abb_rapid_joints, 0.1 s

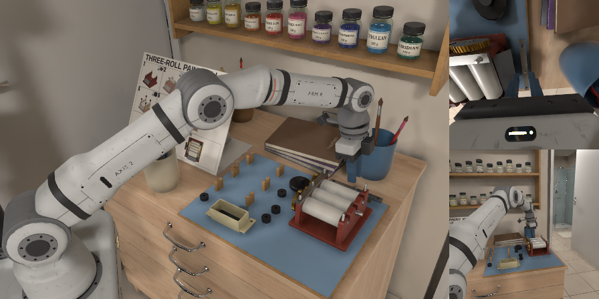R joints -7 58 51 -8 67 65, 793 61 79, 8 -11 -99, 83 56 0, 20. Torso joints 356. Camera 295 -613 722, 19 80 -57, 96 -27 -7
MoveAbsJ [-6.8,58.0,51.2,-7.5,67.4,65.3], vmax, fine, tool0;
g_MoveTo 20.2;
Set_torso [355.7];

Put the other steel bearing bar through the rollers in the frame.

MoveAbsJ [-6.5,59.6,50.7,-7.5,66.0,64.7], vmax, fine, tool0;
